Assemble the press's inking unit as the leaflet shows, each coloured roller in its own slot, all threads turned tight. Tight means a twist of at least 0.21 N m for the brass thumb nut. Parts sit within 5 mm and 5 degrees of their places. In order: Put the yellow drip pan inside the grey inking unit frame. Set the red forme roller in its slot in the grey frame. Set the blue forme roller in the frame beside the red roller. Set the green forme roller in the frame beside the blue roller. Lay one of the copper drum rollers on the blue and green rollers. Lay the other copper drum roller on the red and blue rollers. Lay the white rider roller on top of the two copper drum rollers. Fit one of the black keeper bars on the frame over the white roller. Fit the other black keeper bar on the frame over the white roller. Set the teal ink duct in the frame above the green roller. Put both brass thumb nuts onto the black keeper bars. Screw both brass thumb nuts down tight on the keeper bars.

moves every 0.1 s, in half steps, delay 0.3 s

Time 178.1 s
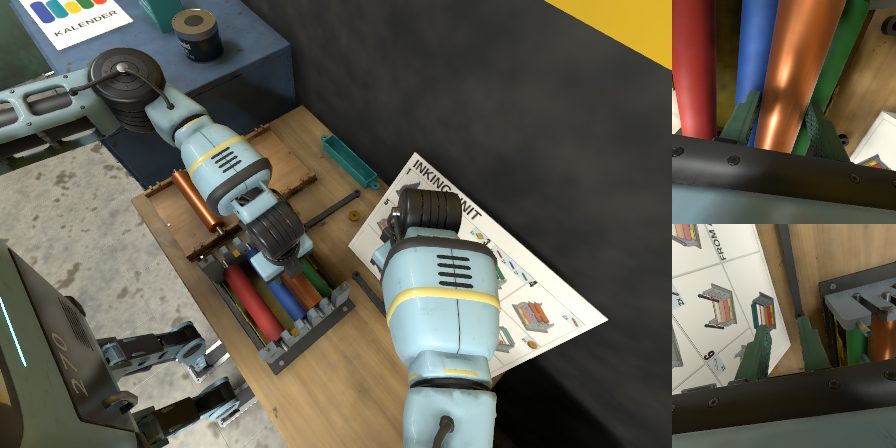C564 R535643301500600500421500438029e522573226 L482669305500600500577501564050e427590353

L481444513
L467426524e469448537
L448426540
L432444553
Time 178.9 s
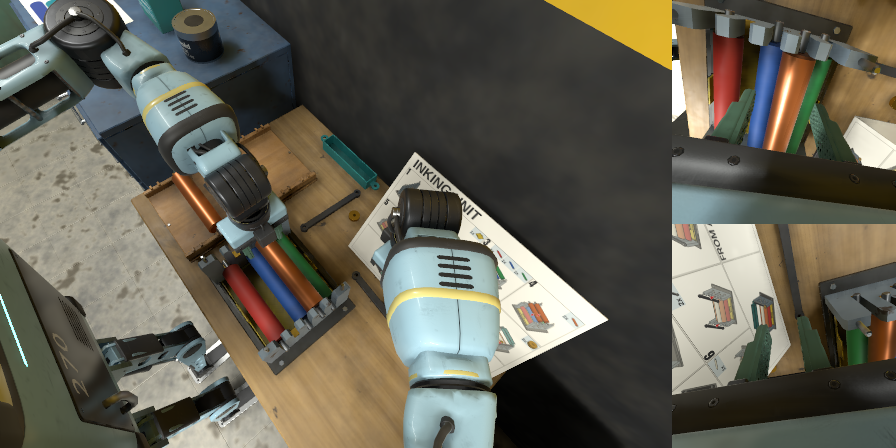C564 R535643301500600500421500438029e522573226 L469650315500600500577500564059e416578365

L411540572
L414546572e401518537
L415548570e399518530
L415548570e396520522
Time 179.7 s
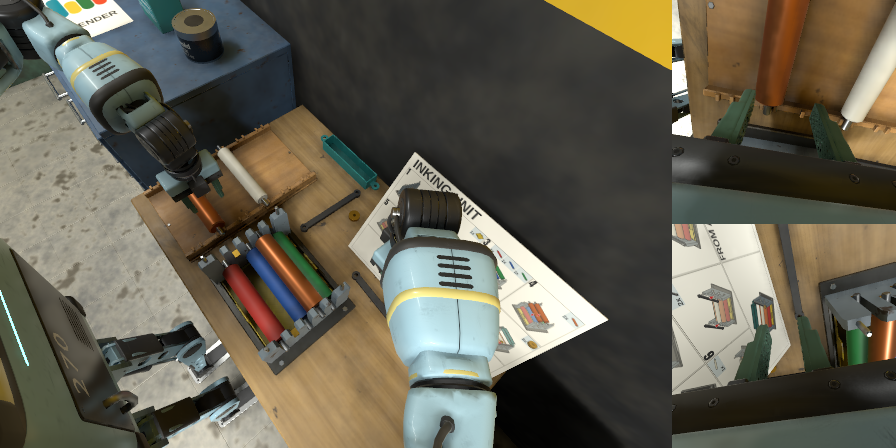C564 R535643301500600500421500438029e522574226 L430664347499600500577501564059e372582386

L483510514
hold
hold
hold
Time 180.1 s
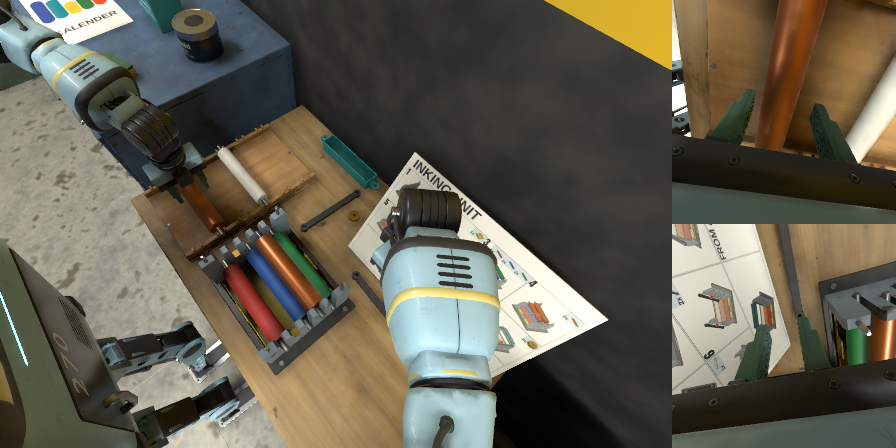C564 R535643301500600500421500438029e522573226 L419670356499600500577501564059e355586387

hold
L502506501
L502512501
L500522500
L500530497
L500536497501500498500
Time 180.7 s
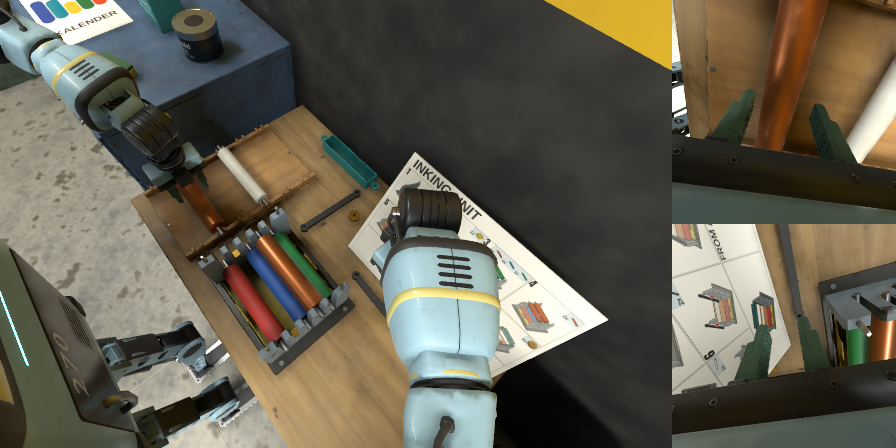C564 R535643301500600500421500438029e522573226 L419671356499600500577501564059e354586387

L498534499
L498526499
L500516500500500500460
L500508500500500500460
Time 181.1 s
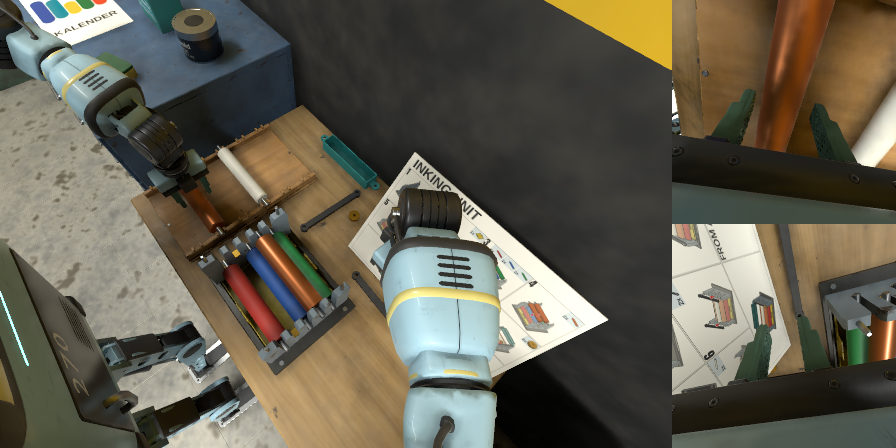C564 R535643301500600500421500438029e522574226 L419677356499600500577500564059e356589387

L500502500500500500460
L502498501500500500460
L502496501500500500490
L504484498501500498490
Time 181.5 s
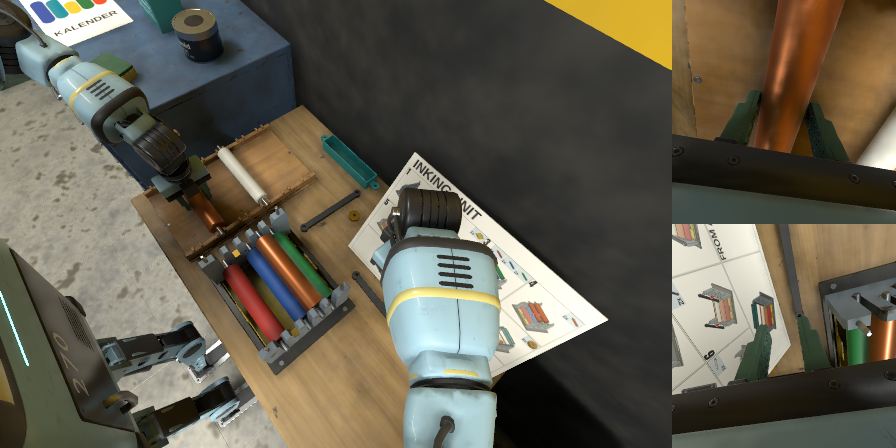C564 R535643301500600500421500438029e522573226 L418681355499600500577500564044e357591386

L508466494501500498490e502480501
L516436484e507466501
L525408476e513460500
L533392470e521456500
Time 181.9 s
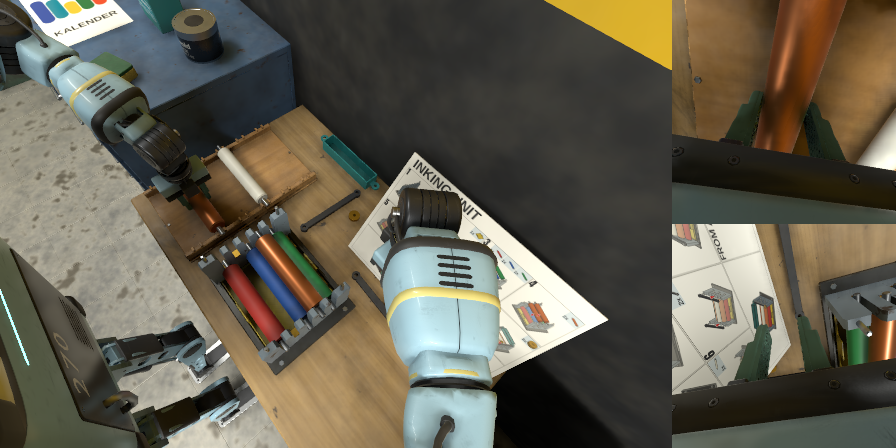C564 R535643301500600500421500438029e522574226 L419681355499600501577500564044e357591386

L537394465e533452498
L543404458497500500500e545452496
L551420451e562458492
L566448440e589470483
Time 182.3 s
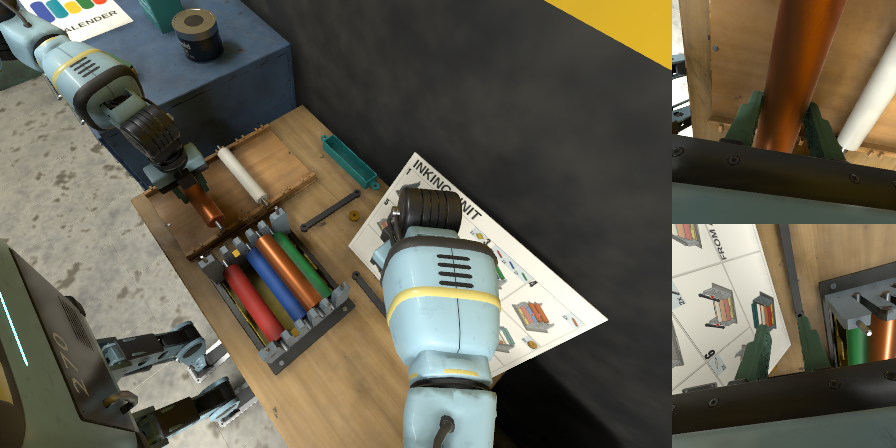C564 R535643301500600500421500438029e522573226 L424663351500600501577500564044e360583387

L578474432e609480476
L586490426e616490467
L585494423e614496457
L584492424e606500451
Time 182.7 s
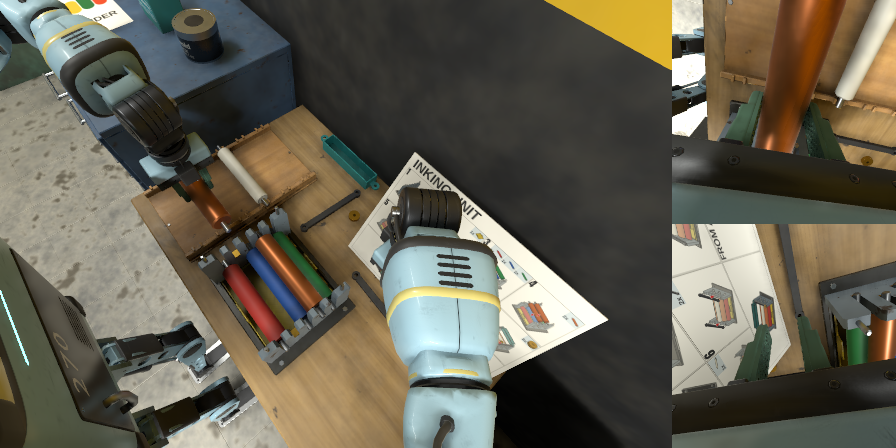C564 R535643301500600500421500438029e522573226 L435647341499600500576501565044e374574385

L576496431e592502449
L556496448e566502459
L537494468e539500472
L517496486e519500487
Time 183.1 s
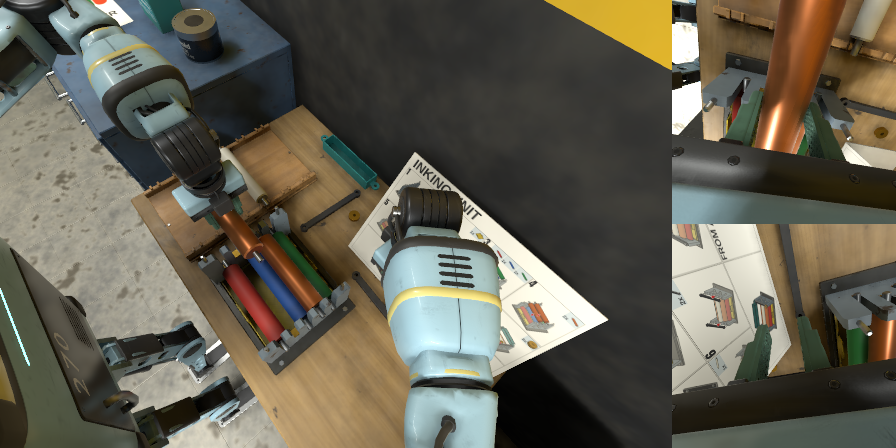C564 R535643301500600500421500438029e522573226 L454646324499600500576501564044e399573376

Le505498497
hold
hold
L503492487
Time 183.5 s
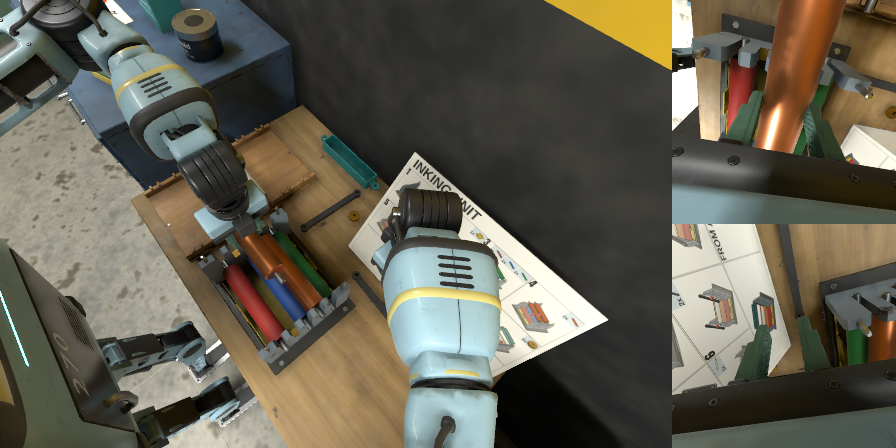C564 R535643301500600500421500438029e522573226 L463647316499600500576500564044e410574369

L508490468
L516486443
L523484426
L524494421e552496447
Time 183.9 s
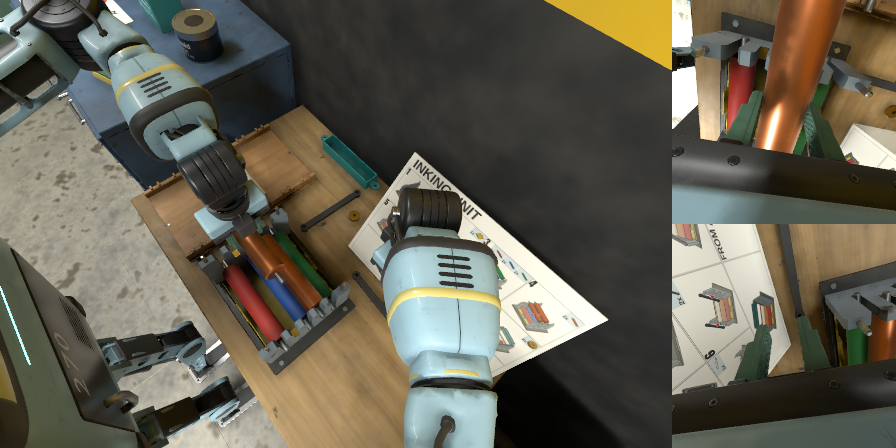C564 R535643301500600500421500438029e522574226 L464646314500600500576500564044e412574368

L521508431e547504450
L513532456e533518467
L507552480e520530483
L501558496e511534491
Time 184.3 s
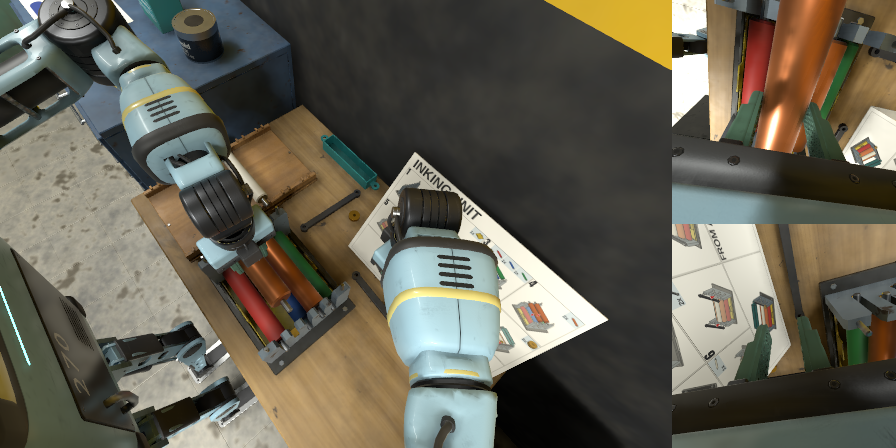C564 R535643301500600500421500438029e522573226 L468645301499600500576500564044e420573360

L500560500e507534495
L499560502e507534495
L500552500e505532494
L500532500e504520495
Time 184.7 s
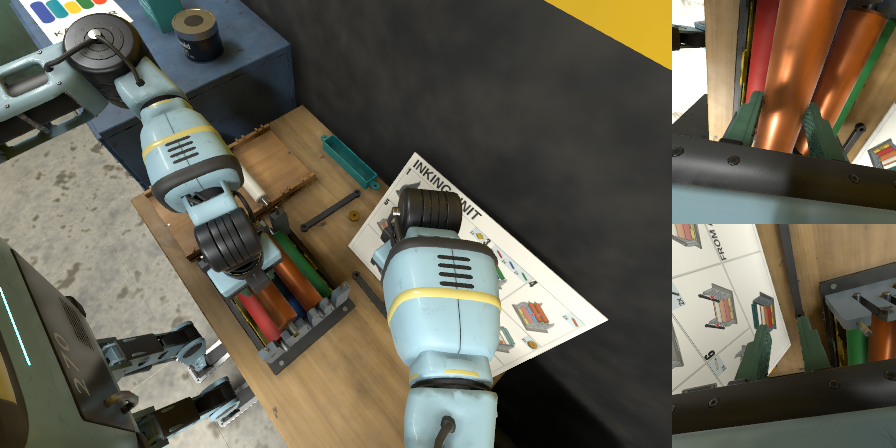C564 R535643301500600500421500438029e522573226 L470656294500600500577500564044e426579355

L498516499e503508497
Le501504498
hold
L500496500499500502500
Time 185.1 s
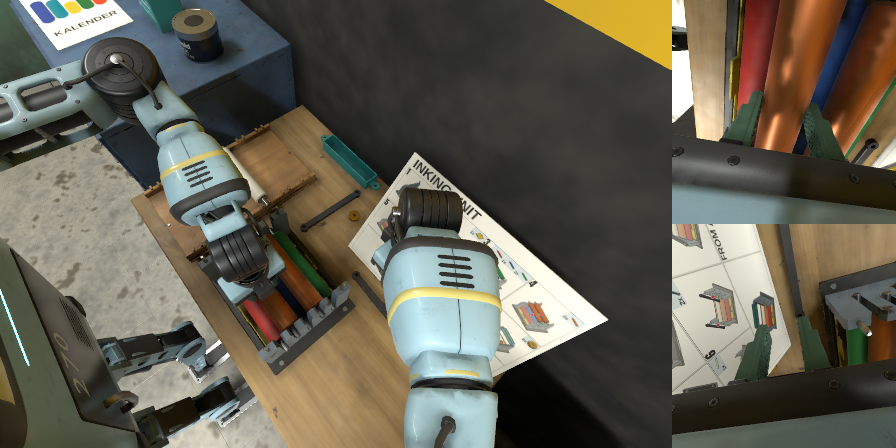C564 R535643301500600500421500438029e522573226 L470667294500600500577500564044e427586354

hold
hold
R500512497 L500502500500500500510
R499530492 L500502500500500500505
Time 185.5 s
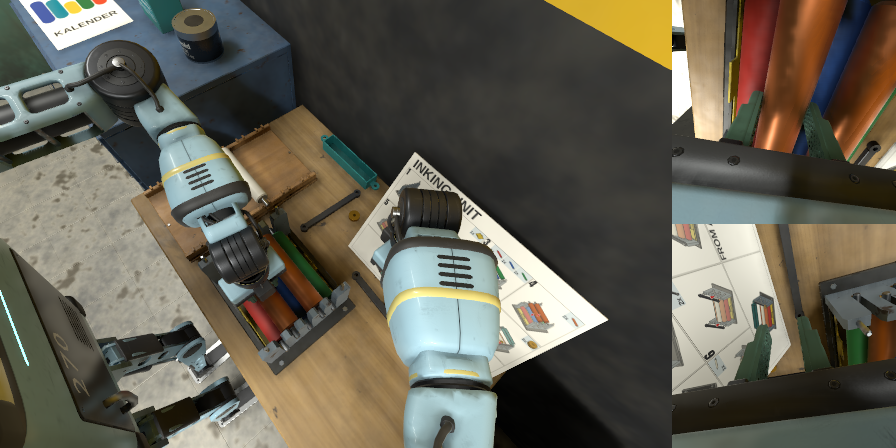C564 R535643301500600500421500438029e522574226 L470668294499600500577501564044e427587354

R500556484
R502574478 L500498500
R501588474 L500486500
R501590474 L499470502
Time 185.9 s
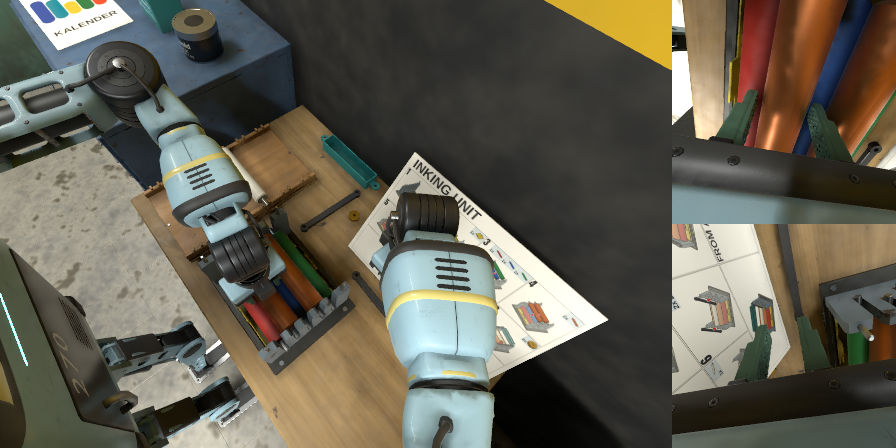C564 R535646300500600500421500438029e522575226 L470669294499600499577501564050e427587354

R502586476502502501500 L496446507e492462509
R501580477 L493432518
R500560482 L486440545
R501538490 L478462573
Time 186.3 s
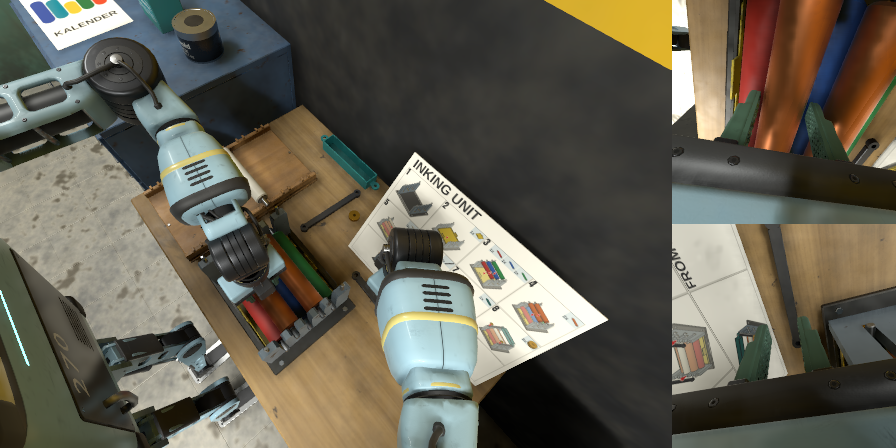C564 R535664295500600500421500438029e523584223 L470665294499600499577501564049e427586354

R501518498 L472482596
L467496608e426488563
Re500492503 L466500612e420490558
L467500611e417496553
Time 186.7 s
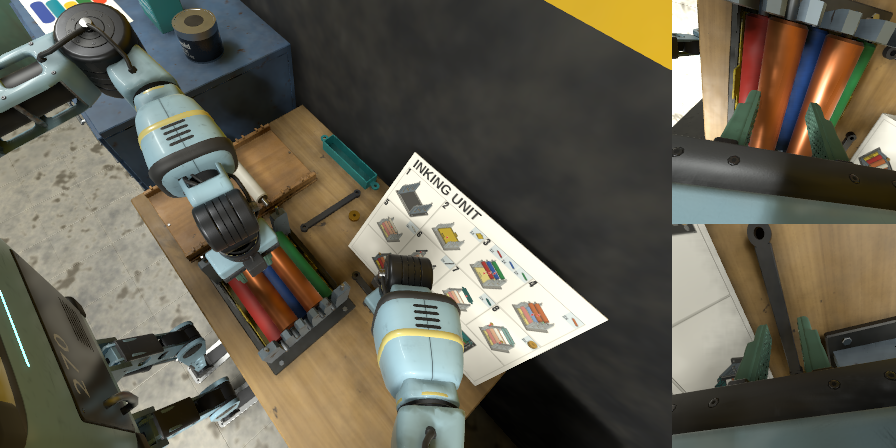C564 R536678291499600500421500439029e523591222 L467653304499600499576501564049e419578362

R500498500 L466502610e418500546
L467508608e423504540
L468524607503500500500e428514533
L471536603e436520527
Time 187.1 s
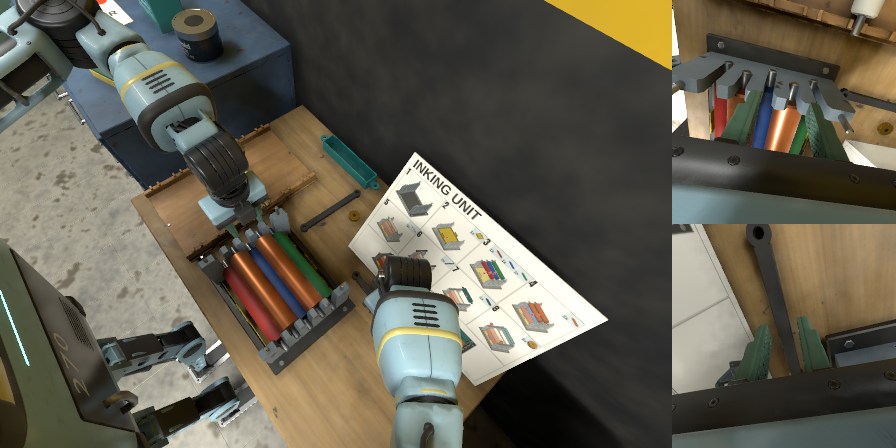C564 R536678291499600500421500439029e523590223 L460653328499600499576501564049e402576375

L472546599e441524521
L470554598500500500500e450528516
L473552595e457524511
L475552586
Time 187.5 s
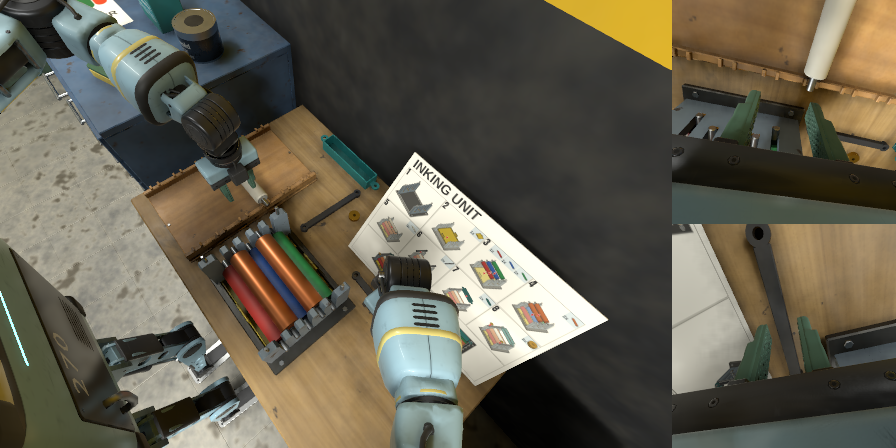C564 R536678291499600501421500439029e523590222 L452657351500600500577500564049e385579383

L483536564
L487524541
L495510519
L499502504
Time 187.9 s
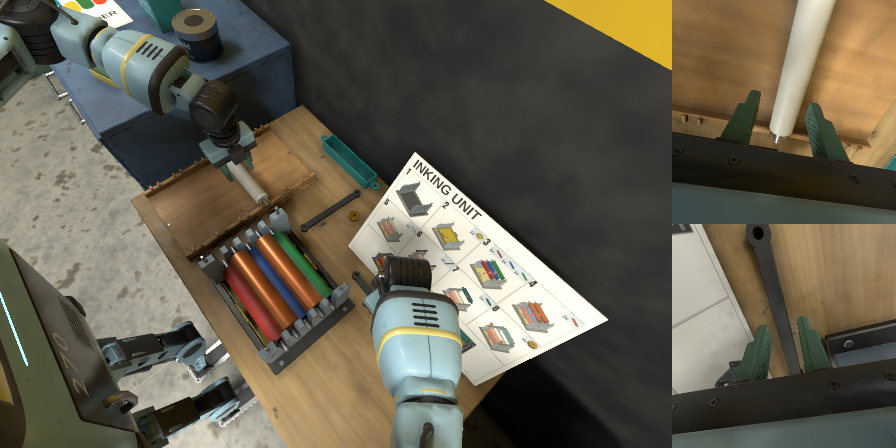C564 R535678291499600500421500439029e523590222 L446669372499600500577501564049e376585385

hold
L500500500
L500502500
L500508500
L498516499
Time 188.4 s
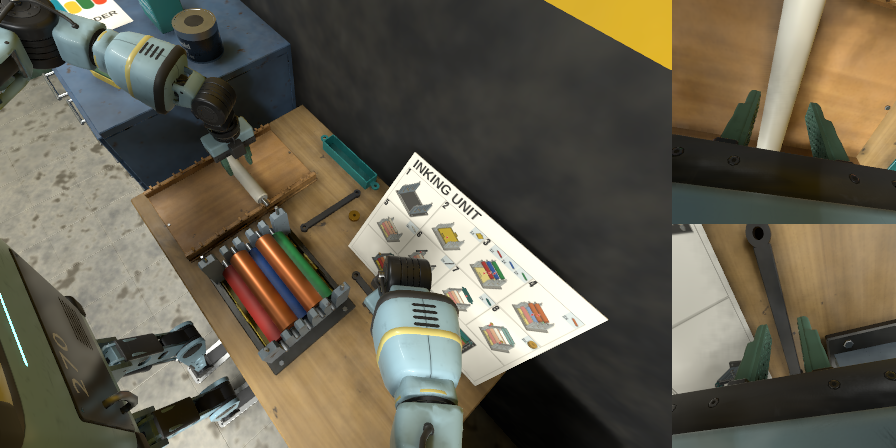C564 R535679291499600500421500439029e523590223 L445672377499600500577500564049e374587386

L498528499
L500538500
L500534500
L498522499501500498460
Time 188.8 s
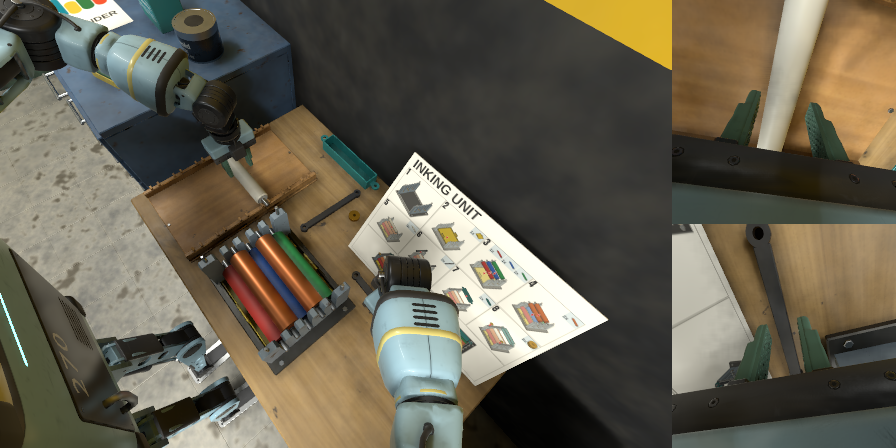C564 R535679291499600500421500439029e523590223 L444675377499600500577500564049e374588385

L500510500501500498460
L500502500500500500460
L500500500500500500464
L500498500
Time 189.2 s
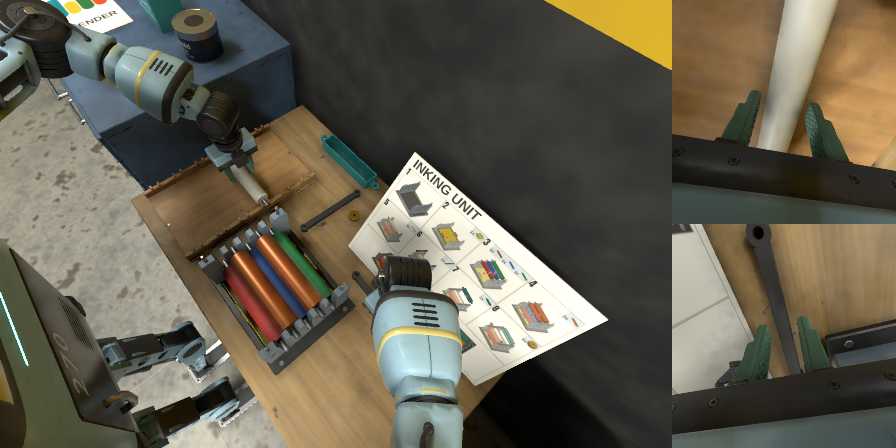C564 R535679291499600500421500439029e523590223 L444681377500600500577500564041e375591385

L500486497
L502468491e499478502
L507438482e499464502
L509412471e496456502
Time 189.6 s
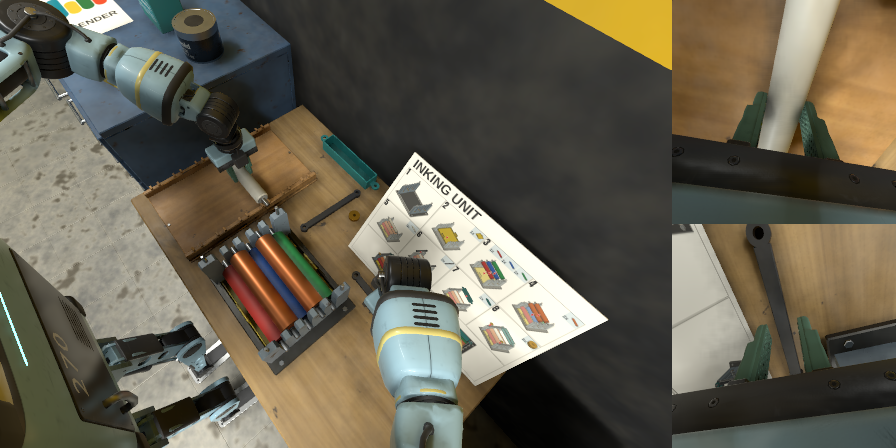C564 R535679291499600500421500439029e523590223 L444681377500600500577500564035e375591385

L511398462e497452500
L512394458e503452497
L512394455e508452494
L514402449e512454492
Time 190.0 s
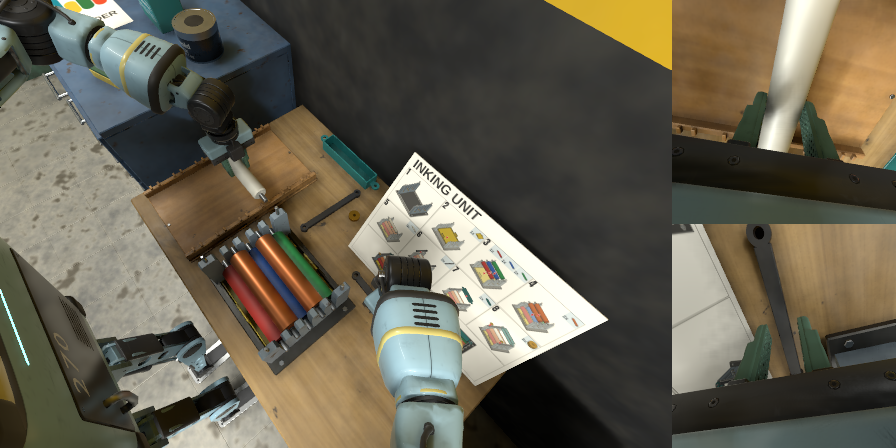C564 R535679291499600500421500439029e523590222 L445667373500600501577500564035e374585386

L518424437499502502500e527462489
L522450424e540472486
L527482408e557484482
L531504398e570494478
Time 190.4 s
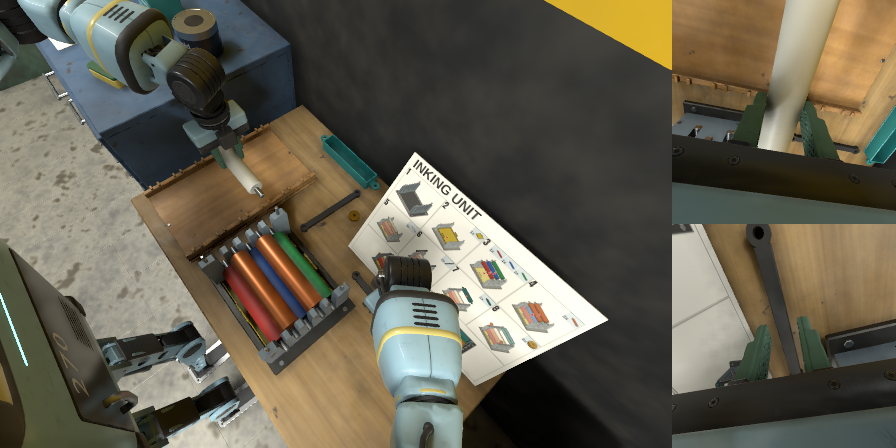C564 R535678291499600500421500439029e523590223 L448645362500600501577500564035e375574384

L533516392e578500472
L532518393e581504466
L529516397e579502459
L525520404e574508458
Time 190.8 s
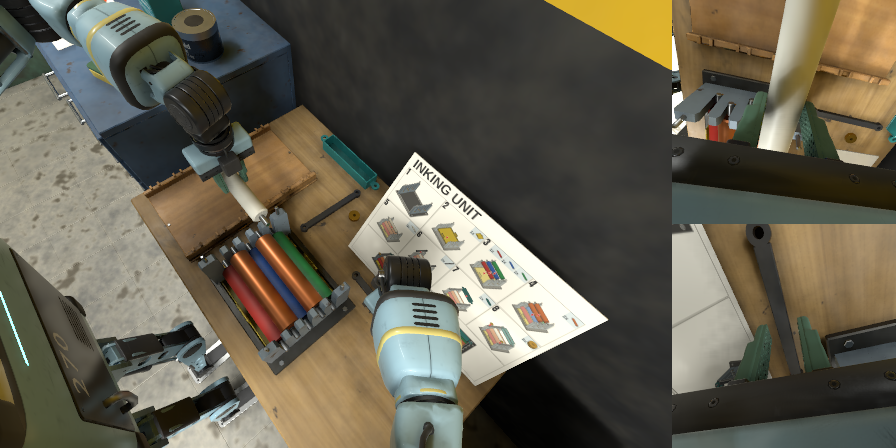C564 R535679291499600500421499439029e523590223 L455643341499600500577501564035e388570381

L522512430e555506465
L514508455e535506477
L507502480e515500489
hold
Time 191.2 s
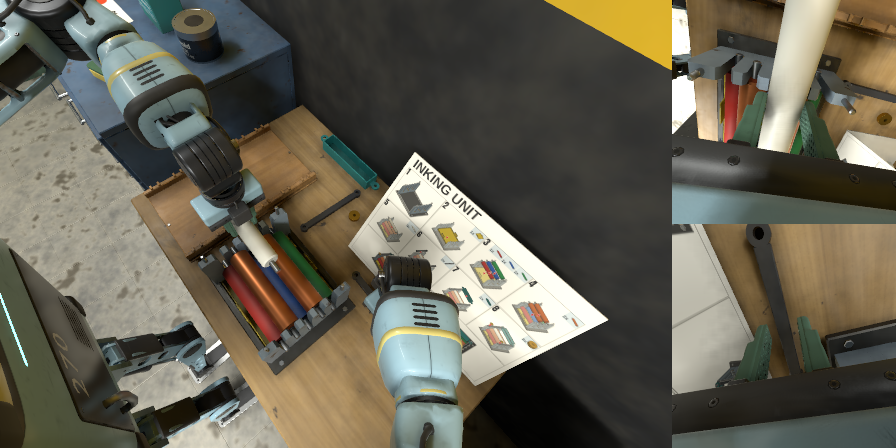C564 R535679291499600500421500439029e523590223 L461647320499600500577500564035e405571372

hold
hold
L508494491
L519490477
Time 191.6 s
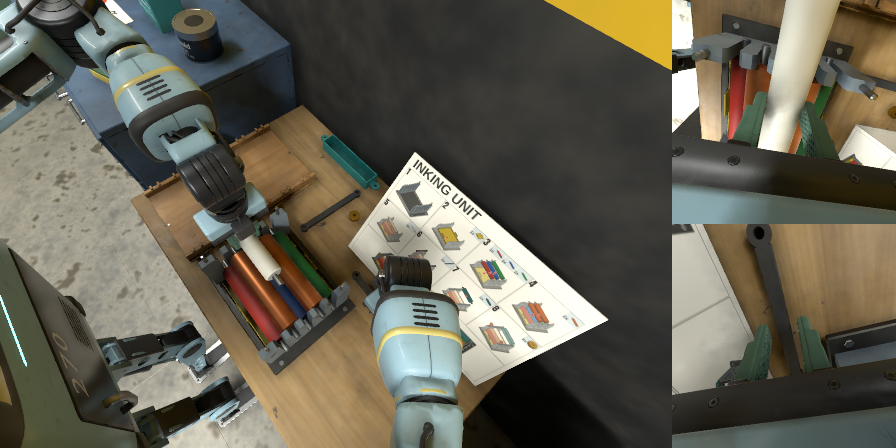C564 R535678291499600500421500439029e523590223 L462648316499600500577500564035e410572369

L535488459
L546488445
L547494443500498500500
L542506449
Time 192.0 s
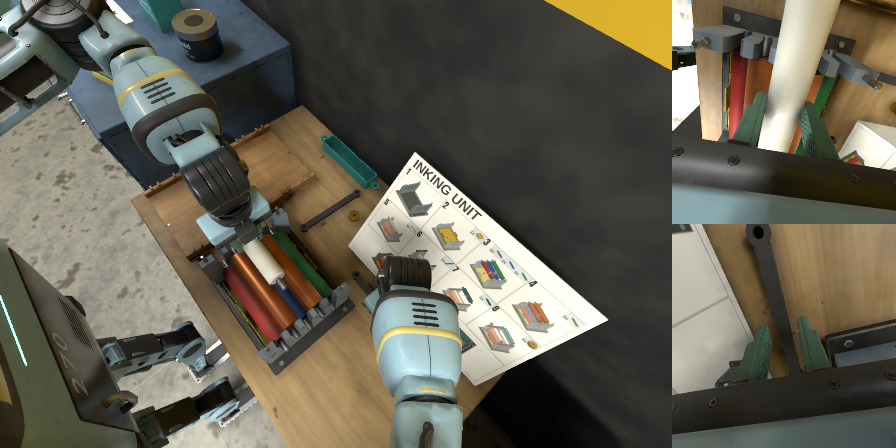C564 R535679291499600500421500439029e523590223 L465647312499600500577501564035e412572367

L528526466e533516467
L514542483498500499500e520522483
L505546494e511526493
L501542498e507522495
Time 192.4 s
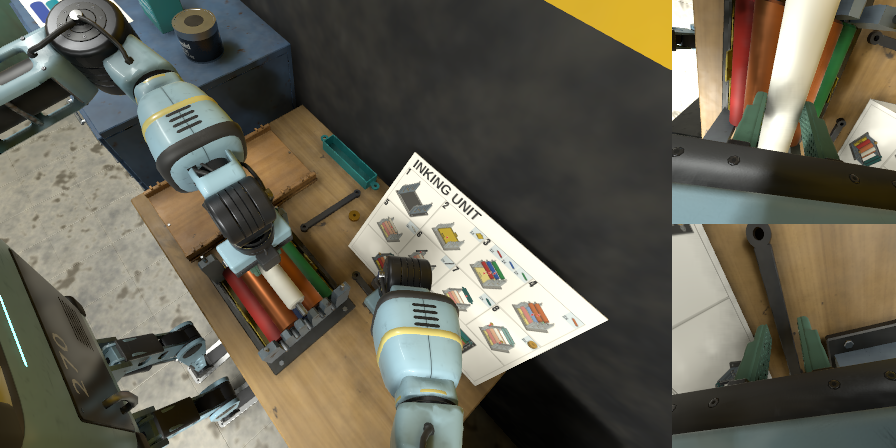C564 R536679291499600500421500439029e523590223 L475647301499600500577501564035e423574357

L499536502e503518497
L499528502e503516497
L500520500e503512497
L500512500e503508497
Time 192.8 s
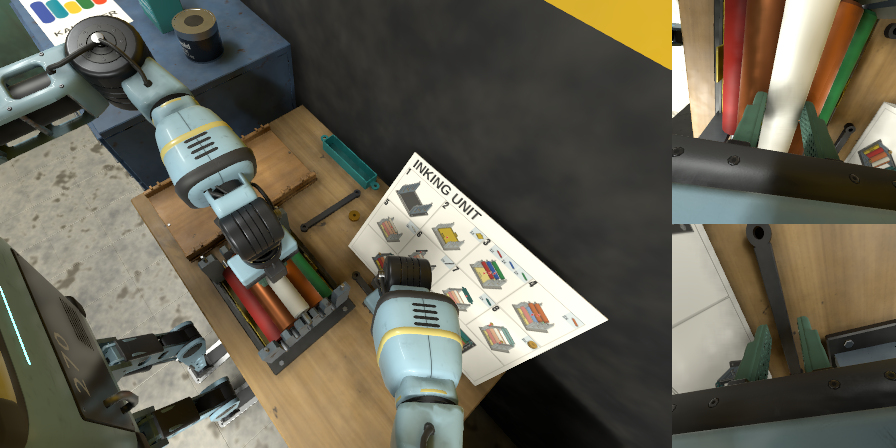C564 R536678291499600500421500439029e523590222 L476658299499600500577501564035e426579354

L500504500e501502498
hold
hold
hold
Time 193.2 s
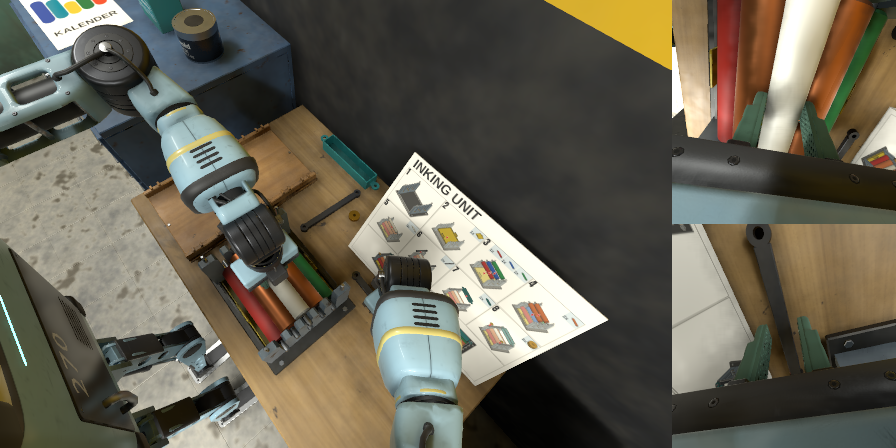C564 R535678291499600500421500439029e523590223 L476662299499600500577501564035e426582354

L500498500
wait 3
R499506502 L500498500500500500510
R499514502 L500500500500500500506
R499524504
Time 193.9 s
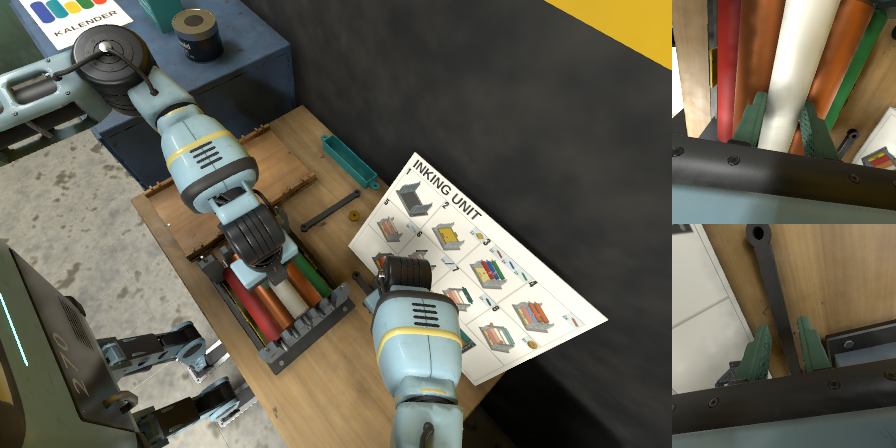C564 R535679291499600500421500439029e523590223 L476661299499600500577501564035e426582354

R499530507
R498526506 L500494500500502500500
R499516504500498497471 L500484503500506500500
R500506503 L502470507500516500500
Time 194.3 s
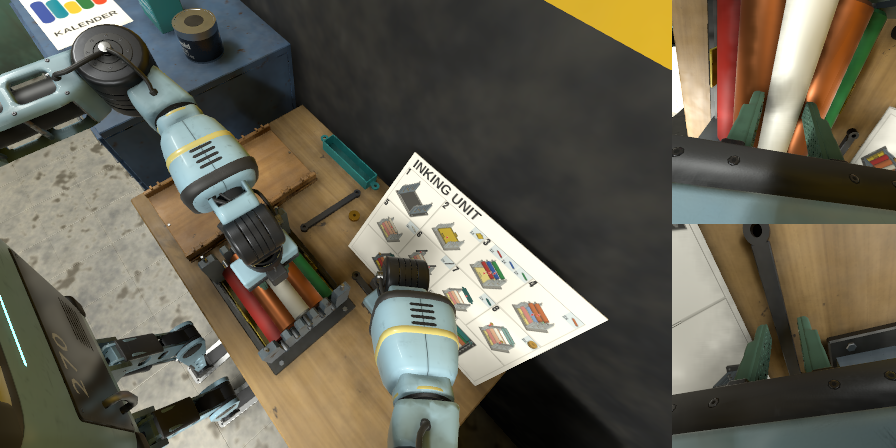C564 R535681292499600500421500439029e523592224 L476661299499600500577501564041e426582354

R500502500500500500500 L504462508500526500500
L505460512500536500500
L506464515500544500500
R500502500 L507466516500546500500
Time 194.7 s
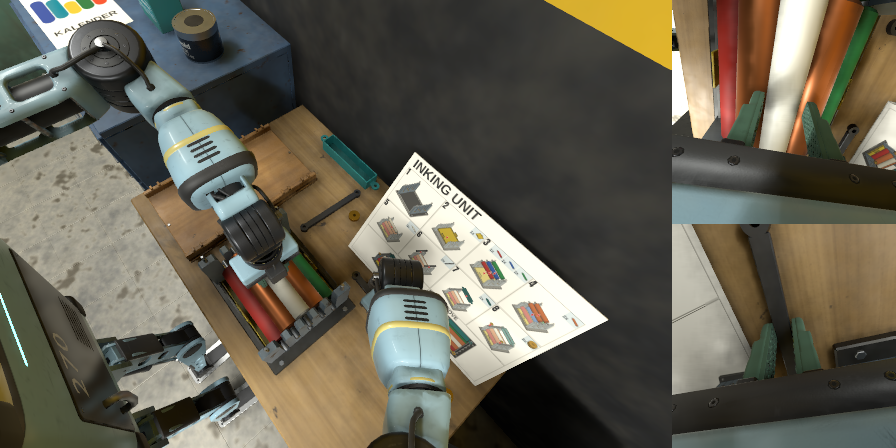C564 R535685293500600500421500439016e522594226 L476658300499600500580501560041e426580355

R500498500 L508466515500546500500e495480503
R500486500500498500500 L509466518502546501500
R500464500500492500500 L507472519502548501500
R502428501500480500500 L509480523500548500500
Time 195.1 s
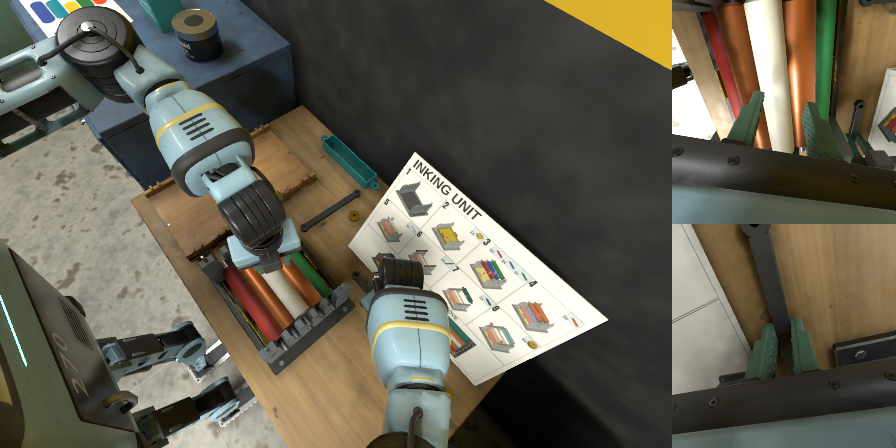C564 R535685293500600500421500439016e522595226 L477650303500600500595501532041e424577356

R500396503500468500500 L513488529498546499500
R500378503500462500500 L513496532500546500500
R499374502499458502500e501436480 L513500534500546500500e494502508
R500372500499454502500e498436483 L516500534500548500500e494500508
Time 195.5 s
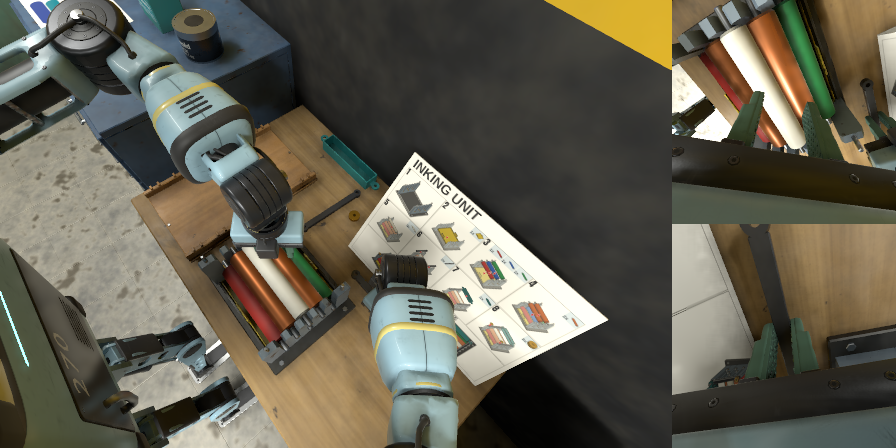C564 R535678293500600500426500433016e523590224 L480644308499600500600501497041e422574358

R499372502500454500500e496442483 L516500537501548498500
R499372502500454500500e493446489 L515500536500546500500
R500372500500454500500e491446492 L515498536500546500500
R495378496499456502500e490450494 L514502533500546500500
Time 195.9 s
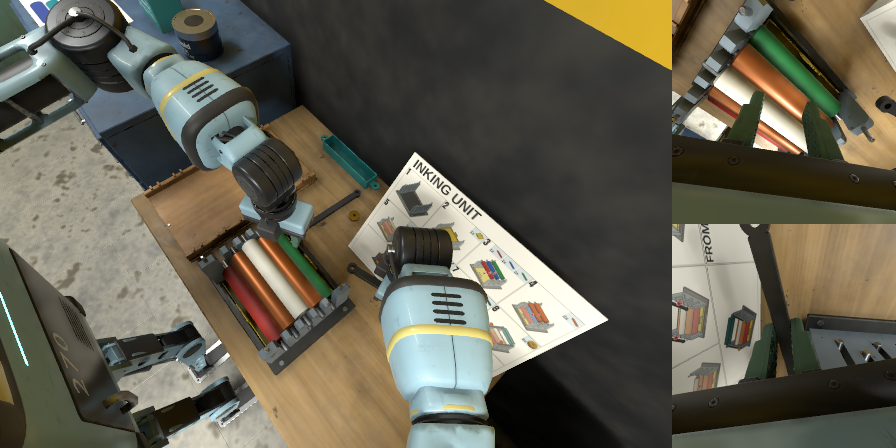C564 R535651293500600500451500413016e524577219 L483643315499600500592501462041e421575360

R486388491499456502500e489454491 L514500530500542500500
R462416476500454500500 L509500523500530500500
R440450460500454500500 L506500515501520498500
R426488448500454500500 L503500505501510498500
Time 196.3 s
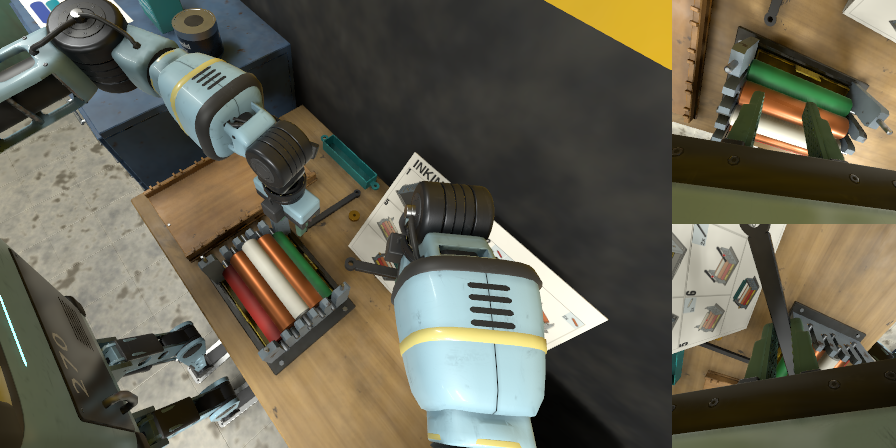C564 R534620292500600500488500401016e521563216 L487643324499600500571501429041e420577361

R424522447500454500500
R445562459499456502500
R465594476499456502500e509538479
R480612486499456502500e511546491
